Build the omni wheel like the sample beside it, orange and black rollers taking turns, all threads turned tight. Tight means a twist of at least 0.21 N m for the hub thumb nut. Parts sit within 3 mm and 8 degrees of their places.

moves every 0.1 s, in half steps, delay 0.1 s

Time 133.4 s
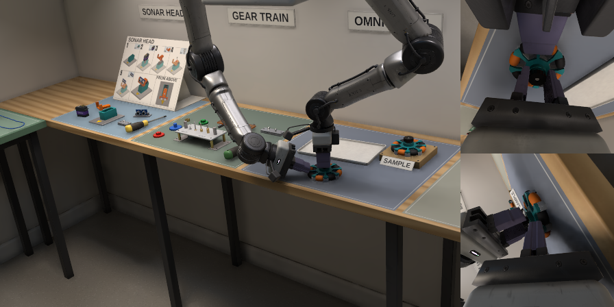C523 R539688645590543495457590503000e467613701 L550686645500600500537500593029e610599608

L498500500500608502500
L498500500500608502500
L498500500500608500500e460520440
L498500500500608500500
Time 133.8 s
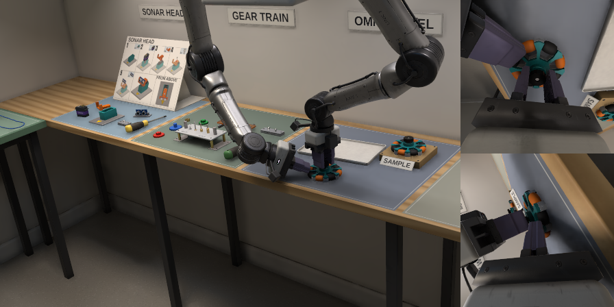C523 R539688645590543495457590503000e467613701 L550686645500600500592500539029e603603595

L498500500500608502500
L498500500500606502500
L498500500500606500500
L498500500500604500500
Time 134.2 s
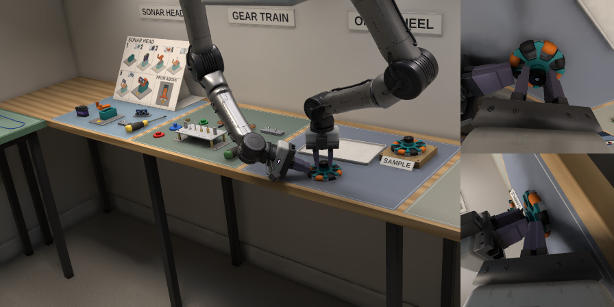C523 R539688645590543495457590503000e467613701 L550686645500600500596500471029e596605587

L498500500500588500500
L498500500500566502500
L498500500500536502500
L498500500500512500500
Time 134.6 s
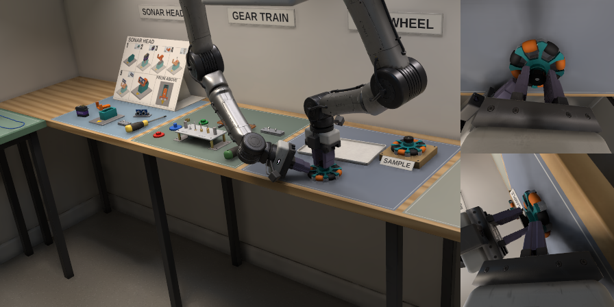C523 R539688645590543495457590503000e467613701 L550686645500600500556500417029e586607579

hold
hold
L498500500500500500510
L498500500500500500508
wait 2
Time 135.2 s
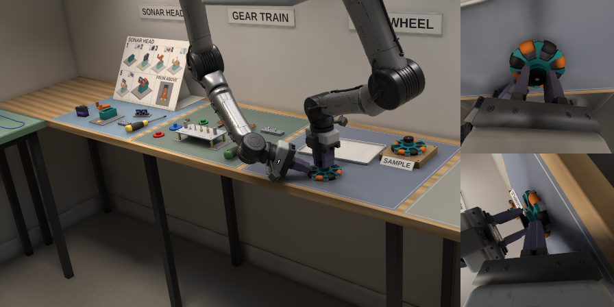C523 R539688645590543495457590503000e467613701 L550686645500600500555500416030e586607579

hold
hold
L501500498500486500500
L501500498500464500500
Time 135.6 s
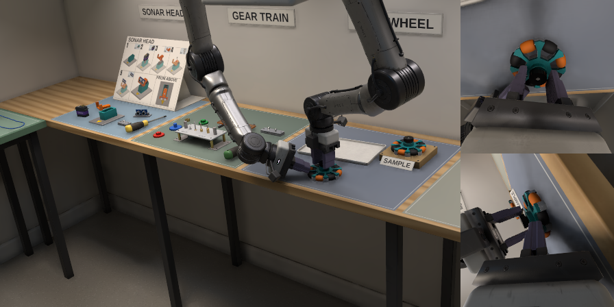C523 R539688645590543495457590503000e467613701 L550686645500600500556500417037e586608579

L500500500500440500500
L500500500500416500500e539492531
L500500500500400500500
L500500500500396500500
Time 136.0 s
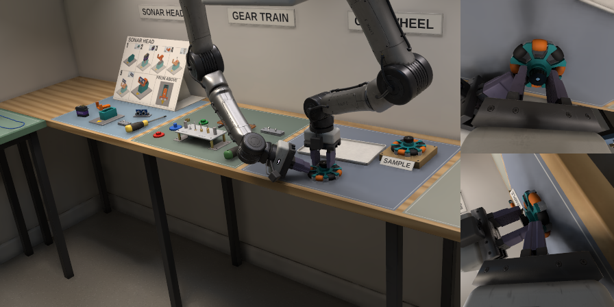C523 R539688645590543495457590503000e467613701 L550686645500600500589500454037e592606584

L500500500498396500500
L500500500498398500500
L500500500500398500500
L500500500500398500500
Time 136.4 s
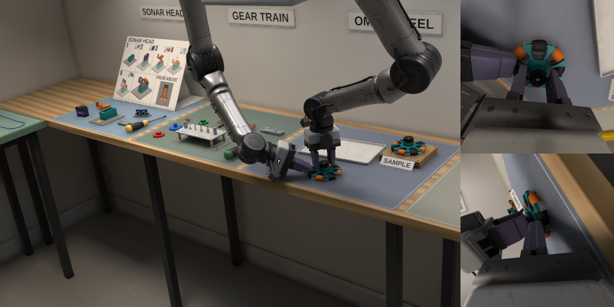C523 R539688645590543494457590503000e467613701 L550686645500600500593500537037e604602597

L500500498498396500500e529484550
L500500500498398500500
L500500498500398502500
L500500502500396502500
